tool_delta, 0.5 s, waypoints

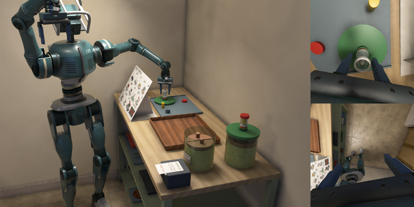R -447 247 1367, 0 100 0, -78 0 -63, 110. L 77 779 2133, 0 100 0, -98 0 17, 50. Base. Camera 1721, 0 38 93, 100 0 0

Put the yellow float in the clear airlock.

R500500500 L509500474500500491494 B500500500
